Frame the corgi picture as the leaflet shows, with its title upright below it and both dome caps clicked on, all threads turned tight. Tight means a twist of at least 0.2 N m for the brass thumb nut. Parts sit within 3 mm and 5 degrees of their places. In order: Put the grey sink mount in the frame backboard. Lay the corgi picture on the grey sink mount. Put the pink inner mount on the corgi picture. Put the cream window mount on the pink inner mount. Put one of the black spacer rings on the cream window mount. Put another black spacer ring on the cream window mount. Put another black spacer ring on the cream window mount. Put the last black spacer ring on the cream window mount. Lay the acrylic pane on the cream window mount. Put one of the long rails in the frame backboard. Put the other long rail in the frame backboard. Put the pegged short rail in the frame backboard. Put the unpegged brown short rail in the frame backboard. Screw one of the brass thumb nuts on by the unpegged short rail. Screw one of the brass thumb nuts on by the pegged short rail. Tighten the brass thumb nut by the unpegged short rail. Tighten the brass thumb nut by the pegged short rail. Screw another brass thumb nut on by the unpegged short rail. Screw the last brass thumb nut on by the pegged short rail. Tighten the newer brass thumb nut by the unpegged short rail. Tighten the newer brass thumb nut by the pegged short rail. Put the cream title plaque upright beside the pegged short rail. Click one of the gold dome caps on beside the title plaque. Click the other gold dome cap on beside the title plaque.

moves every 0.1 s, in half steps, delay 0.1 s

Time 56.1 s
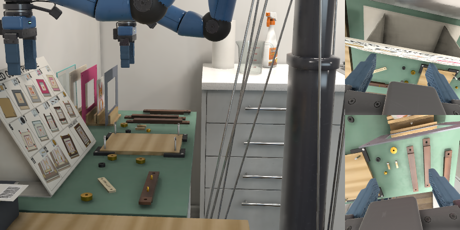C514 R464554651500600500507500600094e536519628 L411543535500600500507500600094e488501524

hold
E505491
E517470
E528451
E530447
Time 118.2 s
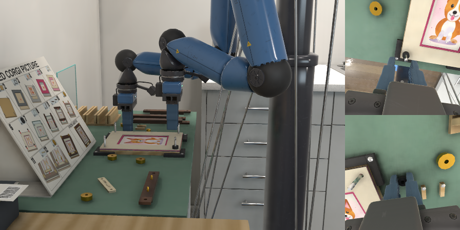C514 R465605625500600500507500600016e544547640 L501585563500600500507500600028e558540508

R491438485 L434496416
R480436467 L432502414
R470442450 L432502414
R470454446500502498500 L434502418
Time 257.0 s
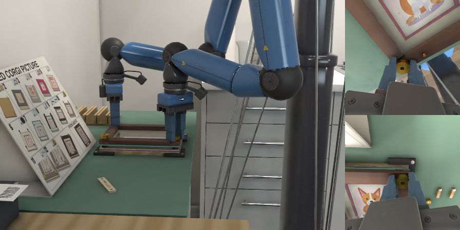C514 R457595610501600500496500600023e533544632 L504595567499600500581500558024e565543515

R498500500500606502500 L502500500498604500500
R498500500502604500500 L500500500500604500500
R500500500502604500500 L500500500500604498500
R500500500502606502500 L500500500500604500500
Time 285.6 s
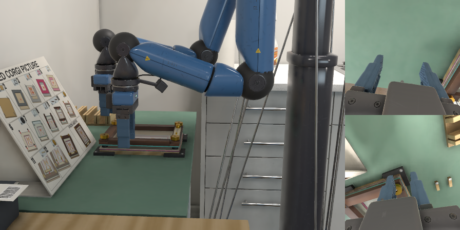C514 R447589618500600500524500597030e527542633 L474586529500600500507500600070e552546530

R402504537500484502500
R404504537500484502500
R408506534500484502500
R428518527500488502500
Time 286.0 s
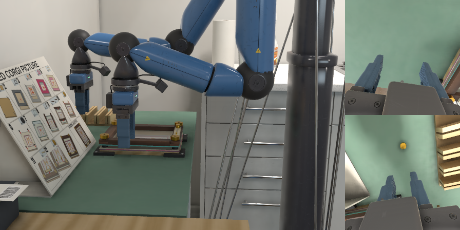C514 R426590627500600500512500599030e508534633 L474586529500600500507500600070e552546530

R451532517500492502500
R474538508
R492534501
R498520498
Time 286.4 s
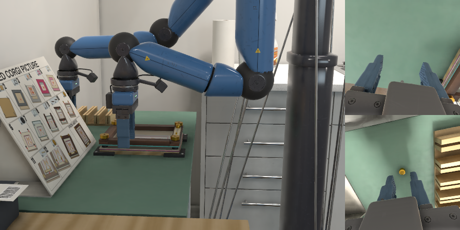C514 R416597630500600500507500600030e496525635 L474586529500600500507500600070e552546530

hold
hold
hold
R502516500500500498500
R504530498
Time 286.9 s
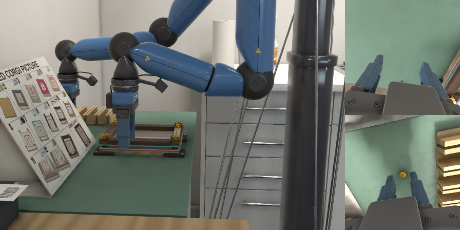C514 R416598630499600500507500600030e495525635 L474586529500600500507500600070e552546530

R502532498
R502528500
R500516500
R500504500
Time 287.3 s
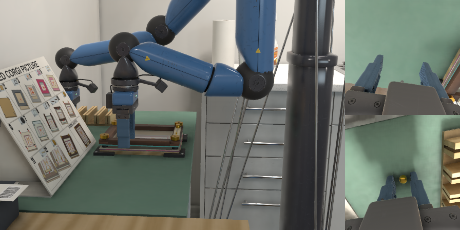C514 R416605630500600500507500600030e493523634 L474586529500600500507500600070e552546530

hold
R500498500502500500477
hold
hold
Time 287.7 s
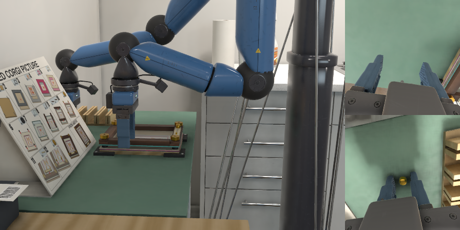C514 R416606630500600500507500600030e492523634 L474586529500600500507500600070e552546530

hold
hold
hold
hold
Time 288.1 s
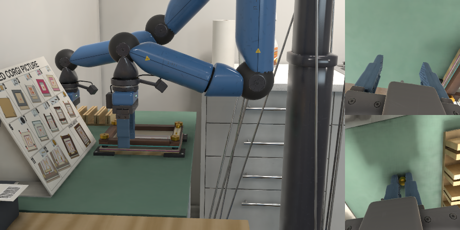C514 R416606630500600501507499600013e492522634 L474586529500600500507500600070e552546530

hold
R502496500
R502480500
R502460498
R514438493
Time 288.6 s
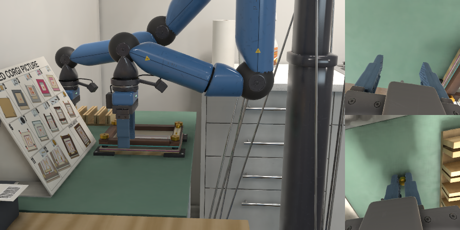C514 R416602630500600501507499600013e493524634 L474586529500600500507500600070e552546530

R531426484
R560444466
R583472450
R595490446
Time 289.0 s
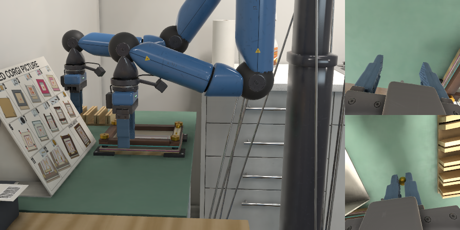C514 R426590624499600501507499600013e503531633 L474586529500600500507500600070e552546530

R596494443
R596494443
R596496443
R596496443
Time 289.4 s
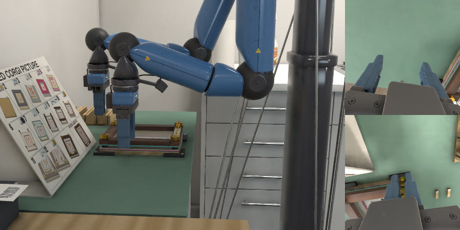C514 R447588612499600501507499600013e522540631 L474586529500600500507500600070e552546530

R596494443
R596494443
R596496443
R597496445
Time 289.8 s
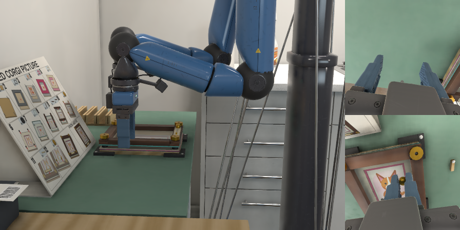C514 R468586599499600501507499600013e538545631 L474586529500600500507500600070e552546530

R597496445
R596494443
R596494443
R593496446
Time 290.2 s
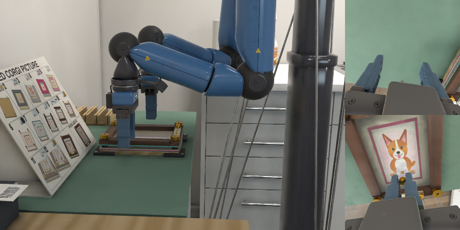C514 R489585587499600501507499600013e549546634 L474586529500600500507500600070e552546530

R583498450
R558510466
R531522482
R511518491
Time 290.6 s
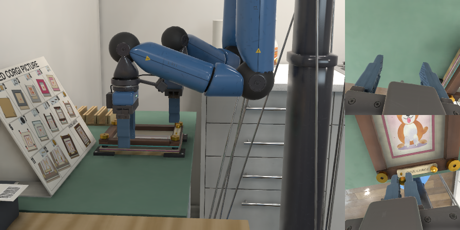C514 R504586578500600501507499600013e554547637 L474586529500600500507500600070e552546530

hold
hold
hold
R502514500
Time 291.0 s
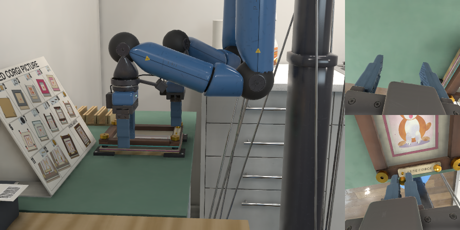C514 R505587578500600501507499600013e554547638 L474586529500600500507500600070e552546530

R502528500498500500500
R500528500
R500520500
R500518500
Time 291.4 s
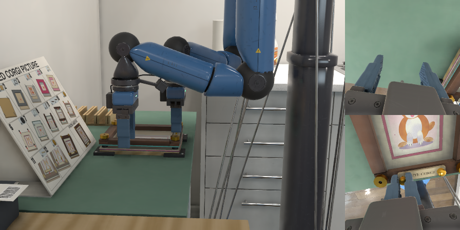C514 R505592578500600500507500600013e555547639 L474586529500600500507500600070e552546530

R500516500
R500510500
R502508500
R502500500500500500500
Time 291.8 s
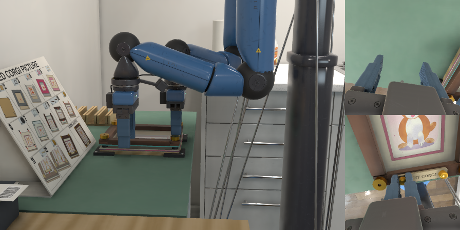C514 R505594578500600500507500600013e555547639 L474586529500600500507500600070e552546530

R502494500
R502492500
hold
hold
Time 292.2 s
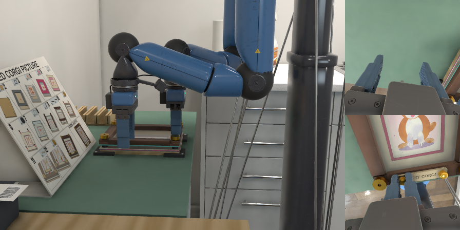C514 R505594578500600500507500600013e555547639 L474586529500600500507500600070e552547530

hold
R500496498
R500500498500500500511
hold
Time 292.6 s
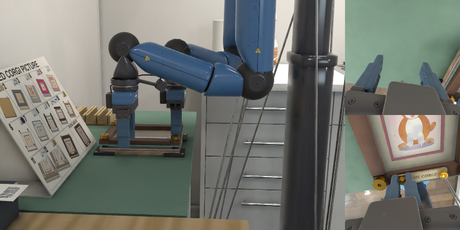C514 R505594578500600500507500600013e555547639 L474586529500600500507500600070e552546530

hold
hold
R500496502
R500482504
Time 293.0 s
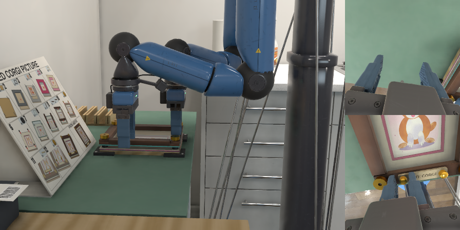C514 R505593577500600500507500600024e555547639 L474586529500600500507500600070e552546530

R501468512500500500540
R497466542500500500540
R495472575500500500532
R492482593
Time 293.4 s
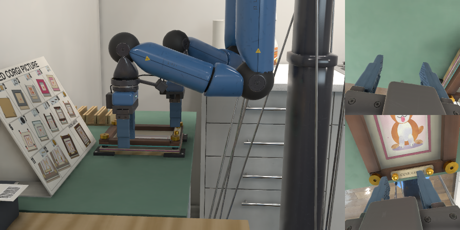C514 R505587584500600499507501600060e557547641 L474586529500600500507500600070e552546530

R491490603
R491496607
R491496607
R491496605
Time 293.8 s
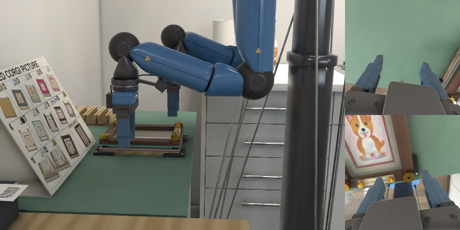C514 R503585607500600499507501600070e568545647 L474586529500600500507500600070e552546530

R491496605
R491496607
R491496607
R491496601
